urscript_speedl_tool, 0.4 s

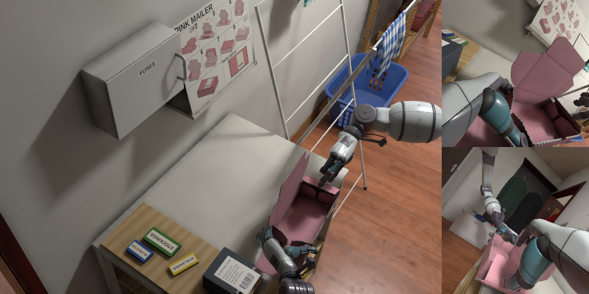R 364 1201 989, -41 82 -39, -50 -56 -66, 53, tips 21 8 153, 21 108 155, 9 54 93. L 227 1277 810, 49 43 76, 85 -2 -53, 119, tips 21 30 141, 29 -130 152, 6 -134 150. Base. Camera 2094, 0 73 69, 100 0 0

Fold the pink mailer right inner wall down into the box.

speedl(in_tool([0.003, -0.066, 0.050, -0.43, 0.04, -0.30]), a=5) # right
rq_move(141) # right
set_thumb([0.000, 0.000, 0.000]) # right
set_index([0.000, 0.000, 0.000]) # right
set_middle([0.000, 0.000, 0.000]) # right
speedl(in_tool([0.000, 0.000, 0.000, 0.00, 0.00, 0.00]), a=5) # left
rq_move(0) # left
set_thumb([0.000, 0.000, 0.000]) # left
set_index([0.000, 0.000, 0.000]) # left
set_middle([0.000, 0.000, 0.000]) # left
set_base([0.000, 0.000, 0.000])
